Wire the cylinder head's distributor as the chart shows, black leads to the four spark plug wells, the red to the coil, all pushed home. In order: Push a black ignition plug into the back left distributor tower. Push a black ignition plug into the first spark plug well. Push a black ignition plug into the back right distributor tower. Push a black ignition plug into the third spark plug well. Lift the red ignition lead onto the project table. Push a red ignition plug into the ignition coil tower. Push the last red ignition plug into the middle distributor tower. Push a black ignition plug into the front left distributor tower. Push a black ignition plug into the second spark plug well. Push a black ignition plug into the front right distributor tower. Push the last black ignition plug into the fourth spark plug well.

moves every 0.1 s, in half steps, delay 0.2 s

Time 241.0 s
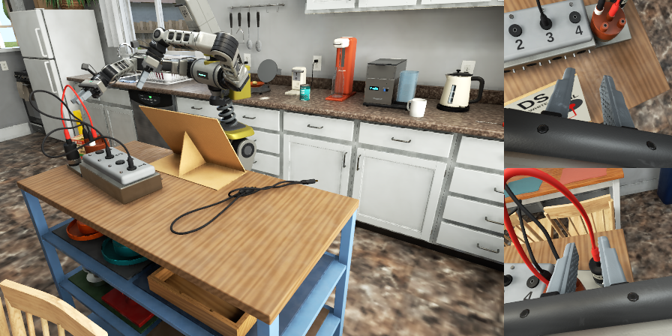C524 R312570592456542421413501549024e346545707 L384558585448583480464500593031e476521563

R544456568510508495500
R551472580509510493500
R554480586511512493500e513472561
R556482585511512493500e517470559
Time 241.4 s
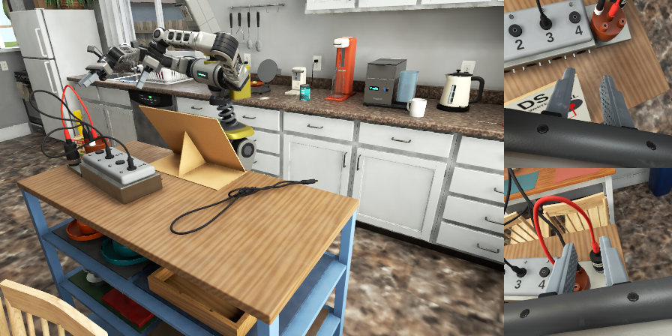C524 R319556604453548425415501553027e347536717 L384558585448583480464500593031e476521563

R558482585511512491503
R556482583511512491500
R549484576511512493500
R537488557508508495500
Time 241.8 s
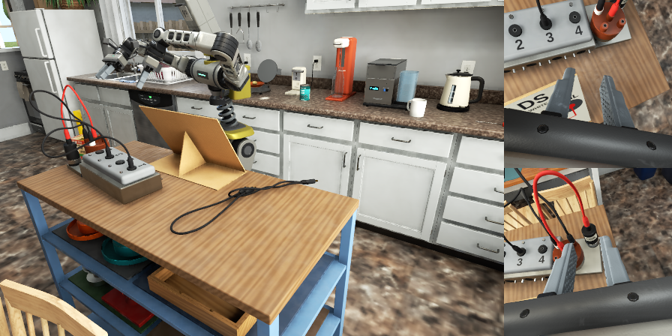C524 R331552623450555433420501560031e350531730 L384558585448583480464500593031e476521563

R525492538506506495500
R512498519
hold
hold
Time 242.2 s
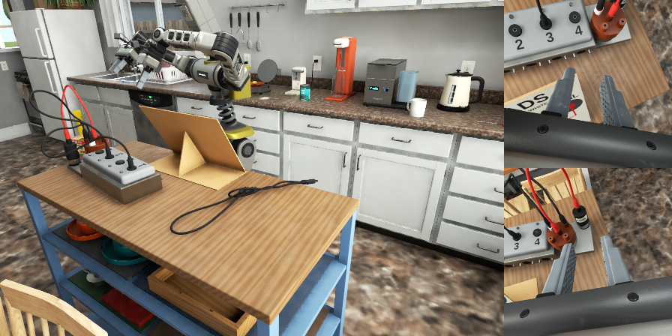C524 R339549636448561440424500566030e353529738 L384558585448583480464500593031e476521563

hold
B499500500
B494500498
B486500494
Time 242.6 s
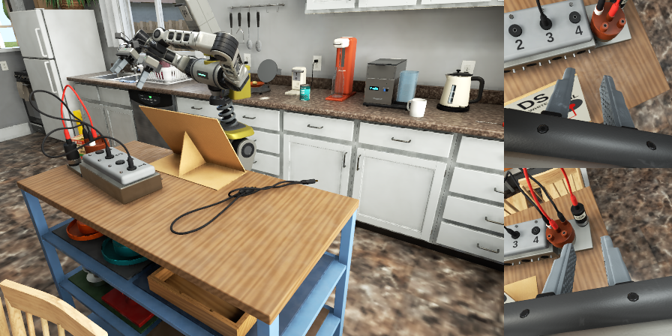C524 R340549636448562441425500566030e353528738 L384558585448583480464500593031e476521563

B475500490
B465500486
B455501483
B448501480
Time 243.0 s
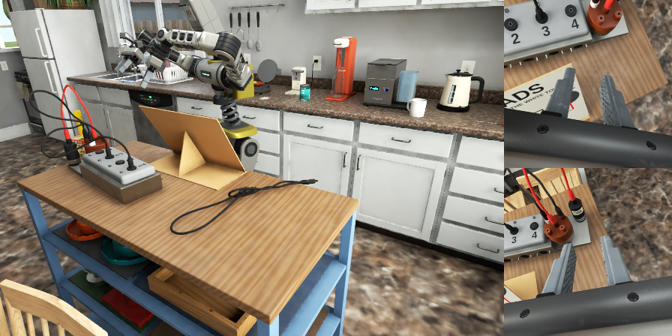C524 R345549643447562442426500567030e359528743 L388558590448583481466500594031e479521565

R502498502 B442501477
B437502475
L500500502 B433502474
B431502473
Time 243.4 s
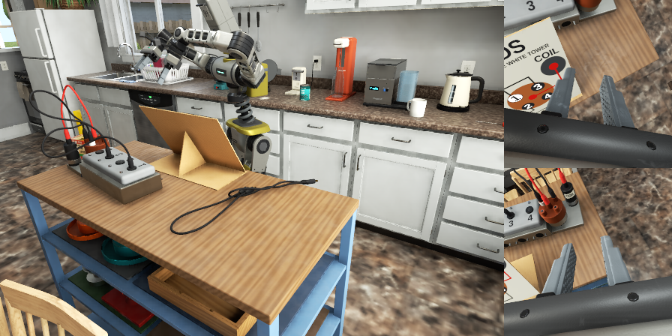C524 R362549663443562445431500572030e381528761 L402558608447583484472500596031e490521576

B431501473
B433502473
B436502475
B441501477
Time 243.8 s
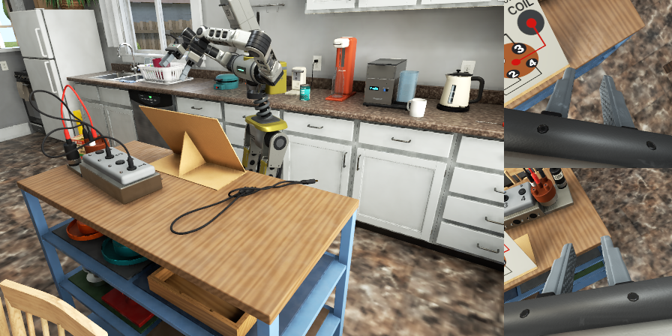C524 R386549687439562450437500577030e412528783 L421558629445583489480500598031e506521590

B447501479
B455501482
B463501485
B473500489
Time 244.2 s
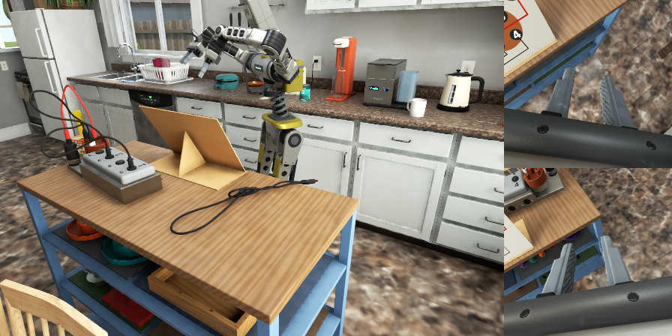C524 R408549706436561454442500581030e441528800 L439558645445583492487500599031e521521601

B483500493
L498502498
B499500504
B501500512
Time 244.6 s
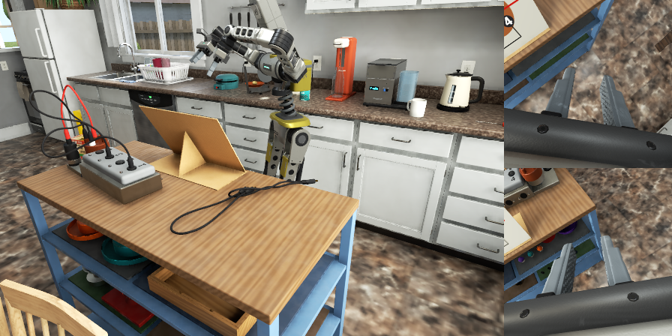C524 R418549713434561456444500583030e456528807 L447558652444583494490500599031e529521606

B500500521
L502498500 B499500529
R502500498 B499500538
B500500545
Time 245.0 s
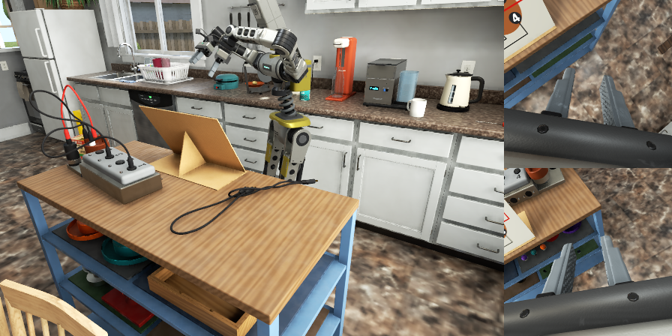C524 R417549707437562453441500581030e453528805 L449558647445583492485500599031e533521605

B500500552
R500500498 B500500559
L502500500 B499500565
B500500570
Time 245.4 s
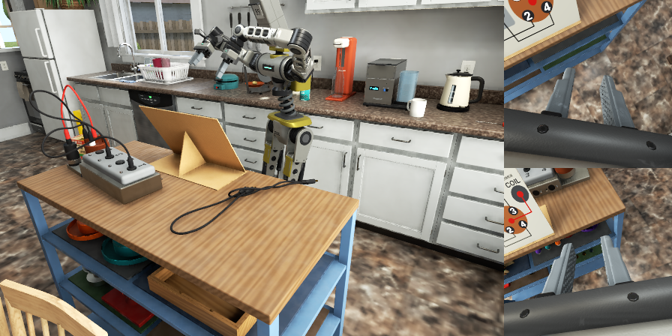C524 R421549689444562445430500571030e444528792 L461558634447583484471500596031e549521605

R500500500500498500500 L502500498 B500500575
B500500578
B500500581
R502500500 B500500583
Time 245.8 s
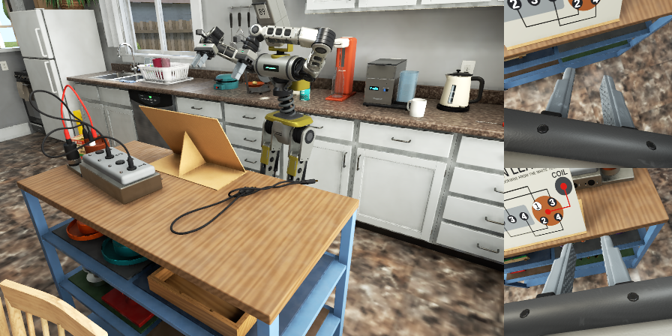C524 R431549663457562434416500554030e431528770 L482558618451583473452500588031e573521608

B500500584
B500500583
B500500582
B500500581
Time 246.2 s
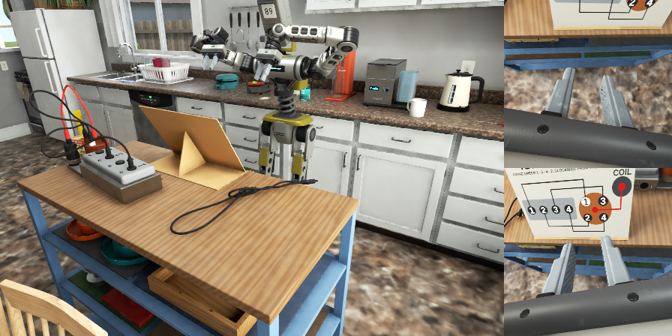C524 R450549637475562425405500532030e423528740 L510558606459583462432500573031e600521619

B500500578
B500500574
B500500570
B500500565
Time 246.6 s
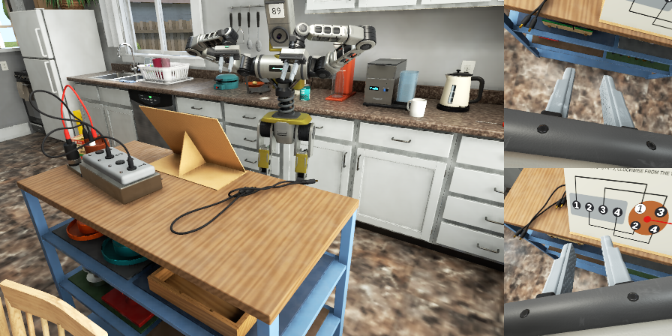C524 R473549617493562422400500508030e423528711 L539558601470583453416500555031e624521635

B500500558
B500500551
L498500500 B500500545
B500500537
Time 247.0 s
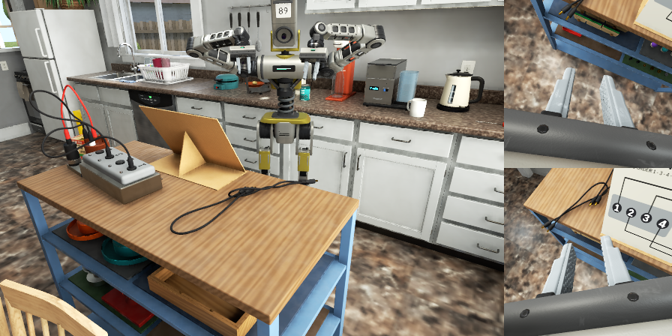C524 R494549606508562422401500490030e427528687 L561558602479583448408500538031e639521653

R498500500 L498500500 B500500529
B500500520
R498500502 L498500500 B500500512
R498500502500502500500 L498500500 B501500504
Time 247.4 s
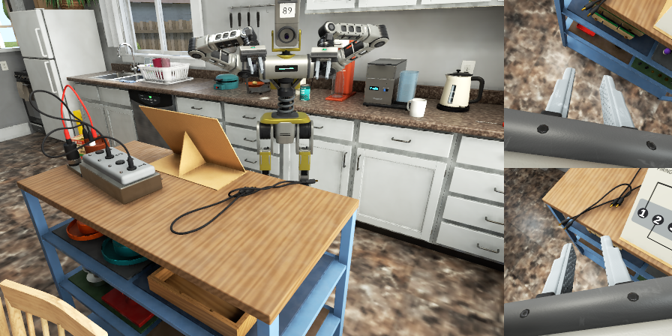C524 R506549601516562423402500479030e432529674 L574558605484583446404500528031e647521664

B507500497
B517500492
B528500489
B538499486
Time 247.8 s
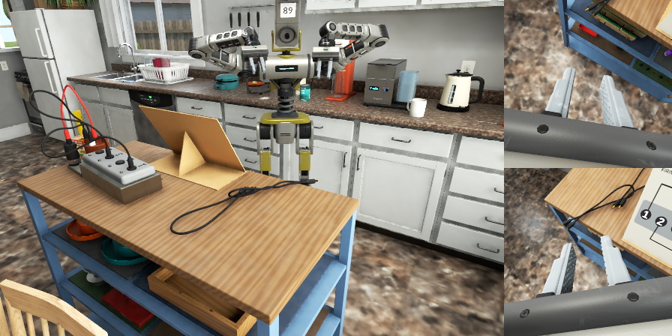C524 R506549600516561423402500480030e433528671 L574558604485583446404500528031e647521665

B547499482
B554499479
R498500496 L498502496 B560499477
B564499475
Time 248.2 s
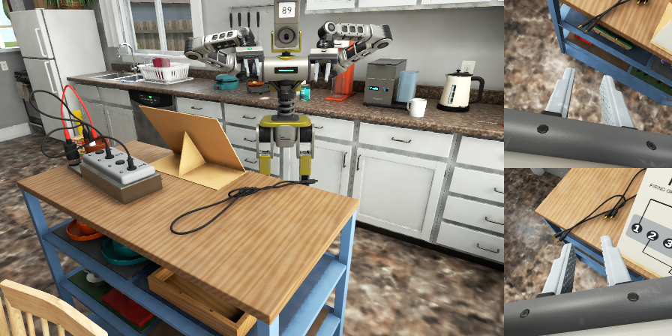C524 R500549584512562422401500484030e430528661 L567558585482583447405500532031e644521645

B567498473
B569498473
B569498473
R500502500 B566499474
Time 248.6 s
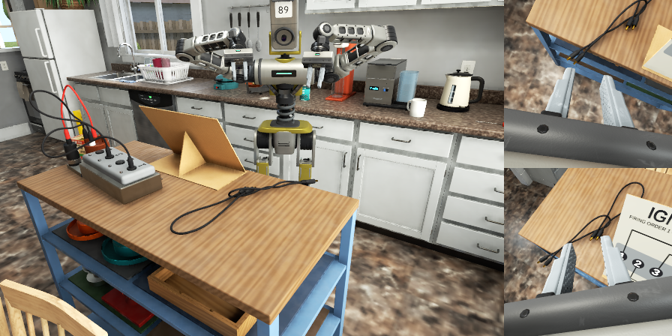C524 R487549560506562422400500492030e424528643 L555558556478583449408500539031e636521611

B562499475
B557499478
B551499480
B544499483
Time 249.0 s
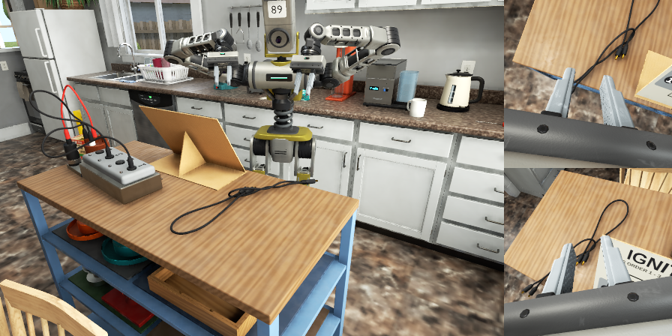C524 R473549537500562421400500499030e416529624 L540558527474583451411500546031e625521575

L502498504 B535499486
B525500490
B515500494
hold
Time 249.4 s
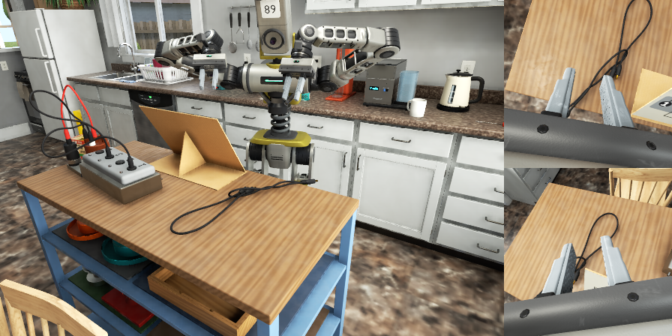C524 R463549522497562422400500504030e410529611 L530558510472583452414500550031e616521552

hold
hold
L500500500
hold
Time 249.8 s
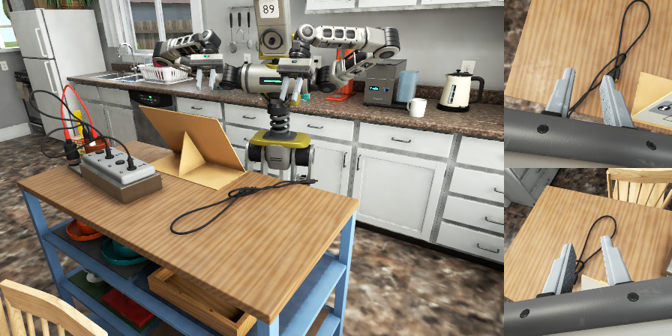C524 R461549521496562421400500505030e409529609 L528558508472583452414500551031e614521547

hold
hold
R512504501504504498500 L512500497500500500504
R526508504508506495500 L525500492500500500509
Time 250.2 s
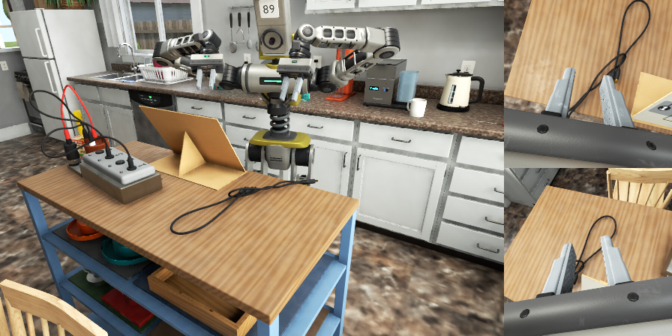C524 R461549521496562421400500505030e409529609 L528558508472583452414500551031e614521548

R549512506513512493500 L549500486
R567518508519518488500 L566500480500500500506
R587524510525522486500 L584500474
R597528511529524483500e578458429 L596502469500500500504
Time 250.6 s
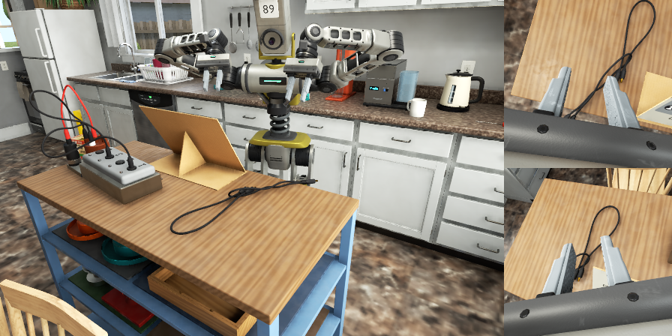C524 R469551522494568427401504512030e412526604 L535558506472583452414500551046e619524549

R599534511529524483500e582466432 L600500469
R595542512529524483500 L598500469
R587556512527522486500 L588500472
R581564511523520486500 L574500475
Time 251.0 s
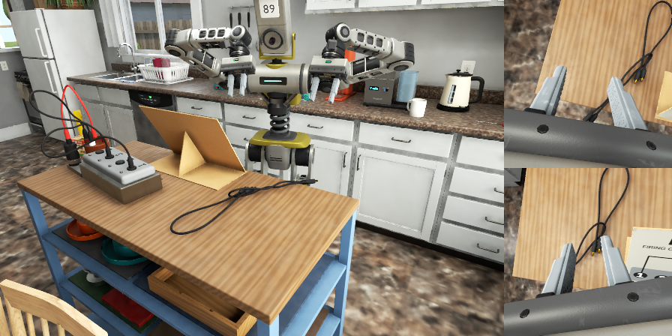C524 R489558524491582443405511530030e427518590 L556558500471583452414500551050e632533555

R575574509521518488500 L555500483
R571580510521518488500 L533500491
R569582510521518488500 L516500495
R569582510519518486500
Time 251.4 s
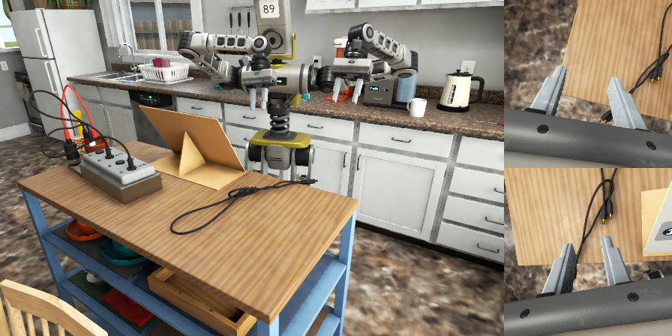C524 R506572527492591460412512546030e442519577 L570558495471583452414500551050e639540561

R571582510519516486500
R571582510519516488500
R571582510521516488500
R571582510521518488500
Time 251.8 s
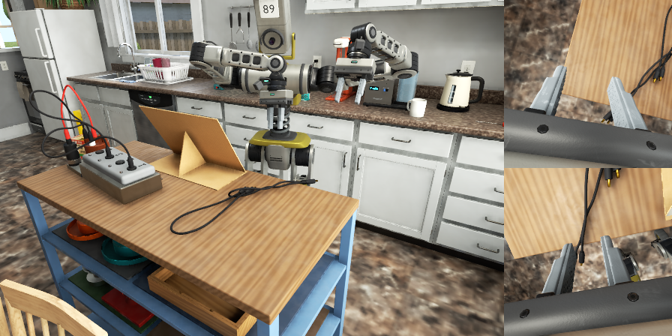C524 R521590529496597475420512559030e454528568 L571558495472583452414500551050e639541562

R571580508519518488500
R567580508519518488500
R557582509519518486500
R545582508521518486500
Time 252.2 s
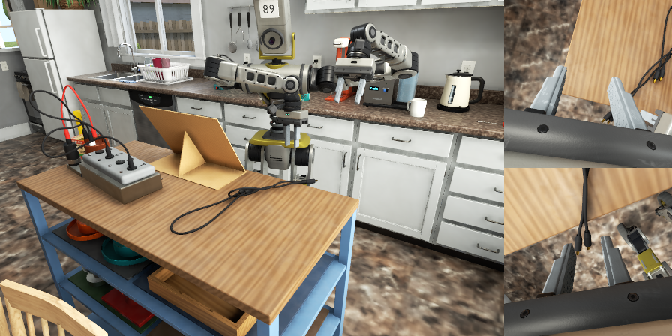C524 R537608531501600490430508571030e467539561 L571558495472583452414500551050e639541562

R531574505519516488500
R518564504515514491500
R508546505511510493500
R502530502507508493500
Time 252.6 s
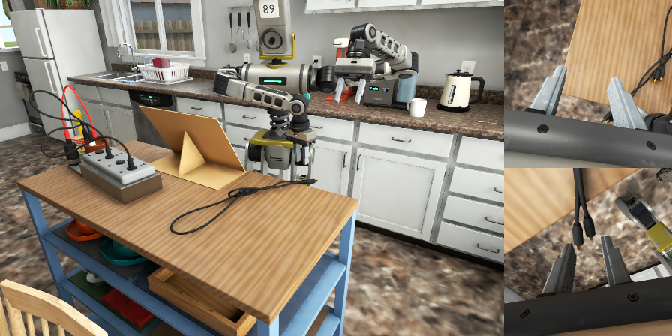C524 R545624533510599505440502580030e475553559 L571558495472583452414500551050e639541562

R500514500
hold
hold
hold
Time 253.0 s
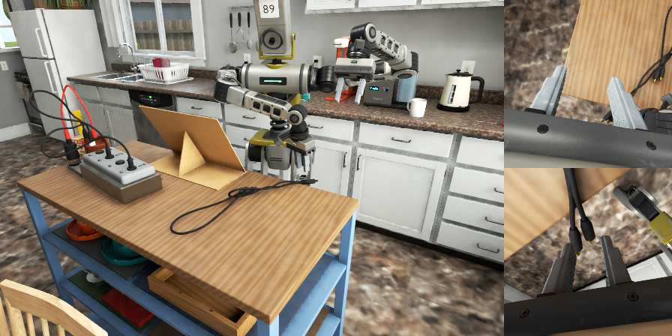C524 R546630533514599509444500583030e475559559 L571558495472583452414500551050e639541562

R505508506494498499500
R511516511487496493497
R518526520481492488500
R521532528475490486500
R523536530473492484500e488494499
